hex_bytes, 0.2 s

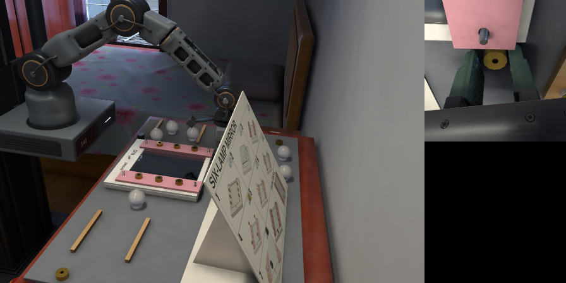R 63 565 982, -1 100 0, -4 0 100, 30. Base. Camera 599, 3 47 88, 100 -6 0

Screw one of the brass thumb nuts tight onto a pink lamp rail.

8037FE8547FF8067F5D9D800800800
